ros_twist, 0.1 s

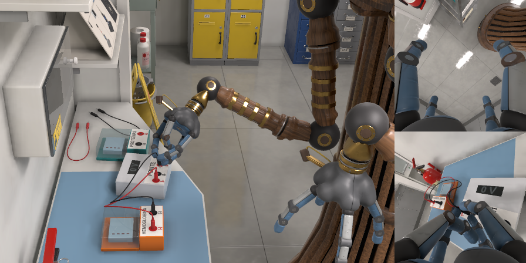R 596 -201 134, 72 43 -55, -47 -28 -84, 0, tips 0 34 121, 11 0 178, 0 41 179, -10 0 178. L 372 455 317, 9 -5 -99, -31 -95 2, 195, tips 0 110 179, 110 0 179, 0 -110 179, -110 0 179. Base. Camera 948 1250 1127, -27 -81 -52, -96 29 3

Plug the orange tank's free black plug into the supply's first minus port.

right_twist: {linear: {x: 0.035, y: 0.020, z: -0.027}, angular: {x: 0.00, y: 0.00, z: 0.00}}
right_gripper: {position: 0.000}
right_thumb: {thumb_x: 0.000, thumb_y: 0.000, thumb_z: 0.000}
right_index: {index_x: 0.000, index_y: 0.000, index_z: 0.000}
right_middle: {middle_x: 0.000, middle_y: 0.000, middle_z: 0.000}
right_ring: {ring_x: 0.000, ring_y: 0.000, ring_z: 0.000}
left_twist: {linear: {x: 0.000, y: 0.000, z: 0.000}, angular: {x: 0.00, y: 0.00, z: 0.00}}
left_gripper: {position: 0.195}
left_thumb: {thumb_x: 0.000, thumb_y: 0.000, thumb_z: 0.000}
left_index: {index_x: 0.000, index_y: 0.000, index_z: 0.000}
left_middle: {middle_x: 0.000, middle_y: 0.000, middle_z: 0.000}
left_ring: {ring_x: 0.000, ring_y: 0.000, ring_z: 0.000}
cmd_vel: {linear: {x: 0.000, y: 0.000}, angular: {z: 0.00}}
